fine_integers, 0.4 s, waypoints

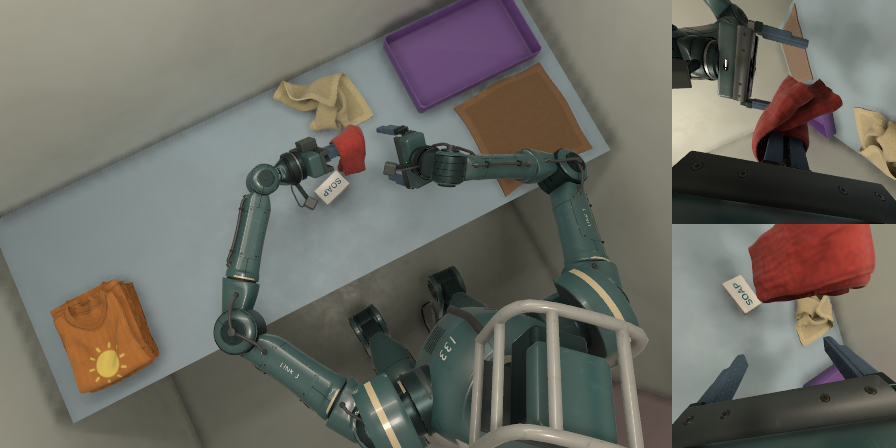R 522 -53 975, 53 25 -81, 85 -11 52, 106. L 569 27 1030, 3 -96 -26, 53 24 -81, 4. Base. Camera 302 196 2061, 12 -6 -99, -44 -90 0
52177,-5285,97521,20298,19545,8543,10554,56860,2738,103010,5929,21678,-16389,429,0,0,0

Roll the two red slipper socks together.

55531,-5266,98521,21515,21313,6594,10553,56852,2661,103010,5907,21690,-16410,0,-3,-20,2
